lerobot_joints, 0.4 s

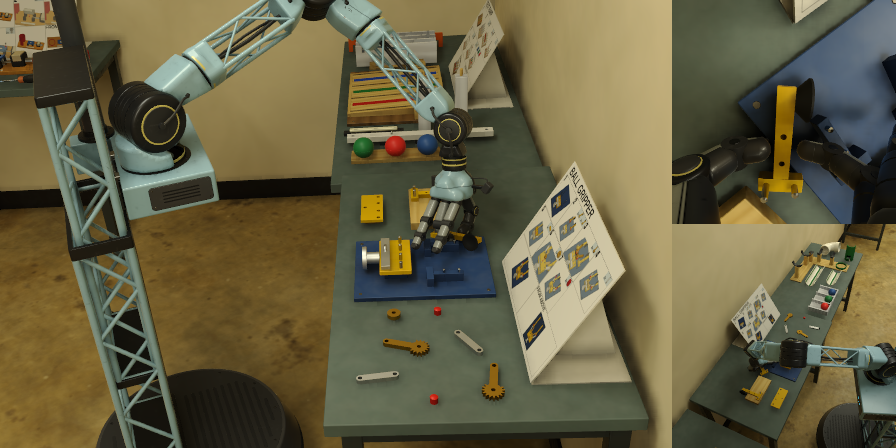R joints -19 65 -43 95 40 40 112, 727 -196 18, -9 -24 -97, -86 -48 20, 28, tips 0 -27 158, 30 124 157, 0 25 160, -30 124 157. Torso joints 617. Camera -23 -1739 1113, 24 82 -52, 95 -32 -7
{"j1.pos": -19.0, "j2.pos": 65.0, "j3.pos": -43.4, "j4.pos": 95.0, "j5.pos": 40.2, "j6.pos": 39.6, "j7.pos": 111.6, "grip.pos": 19, "thumb_x.pos": 0.0, "thumb_y.pos": -26.9, "thumb_z.pos": 157.5, "index_x.pos": 30.3, "index_y.pos": 124.4, "index_z.pos": 157.4, "middle_x.pos": 0.0, "middle_y.pos": 24.7, "middle_z.pos": 160.0, "ring_x.pos": -30.3, "ring_y.pos": 124.3, "ring_z.pos": 157.4, "t1.pos": 617.2}

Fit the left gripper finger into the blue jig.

{"j1.pos": -19.0, "j2.pos": 65.0, "j3.pos": -43.3, "j4.pos": 95.1, "j5.pos": 40.2, "j6.pos": 39.6, "j7.pos": 111.5, "grip.pos": 11, "thumb_x.pos": 0.0, "thumb_y.pos": -20.9, "thumb_z.pos": 157.5, "index_x.pos": 30.3, "index_y.pos": 124.7, "index_z.pos": 157.1, "middle_x.pos": 0.0, "middle_y.pos": 19.7, "middle_z.pos": 160.0, "ring_x.pos": -30.3, "ring_y.pos": 124.7, "ring_z.pos": 157.1, "t1.pos": 617.2}
